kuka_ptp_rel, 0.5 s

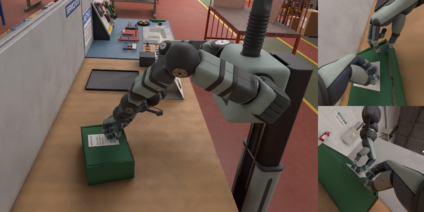R joints 79 49 46 114 -48 17 -105, 497 -77 99, 49 54 -68, 61 35 71, 10, tips 13 29 104, 19 52 105, 5 52 105, -8 34 55. L joints 119 3 35 96 13 2 -37, 521 -10 94, -5 5 -100, -74 67 7, 9, tips 12 -28 105, 18 -51 106, 3 -50 105, -11 -51 102. Torso joints 786. Base. Camera 498 894 747, -13 -86 -49, -99 12 7

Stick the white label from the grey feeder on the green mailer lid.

R: PTP_REL {A1 1.10, A2 0.75, A3 -0.15, A4 1.29, A5 0.59, A6 0.35, A7 -0.03}
R: GRIP(38.2)
R: SET_thumb({thumb_x -0.4, thumb_y -7.9, thumb_z -1.6})
R: SET_index({index_x 0.0, index_y 3.9, index_z 0.0})
R: SET_middle({middle_x 0.0, middle_y 3.5, middle_z -0.1})
L: PTP_REL {A1 1.44, A2 0.19, A3 0.49, A4 2.15, A5 0.51, A6 0.70, A7 0.92}
L: GRIP(12.3)
L: SET_thumb({thumb_x 0.0, thumb_y 2.5, thumb_z 0.0})
L: SET_index({index_x 0.3, index_y -2.1, index_z -1.4})
L: SET_middle({middle_x 0.0, middle_y -2.8, middle_z -0.1})
L: SET_ring({ring_x 0.0, ring_y -2.6, ring_z 0.0})
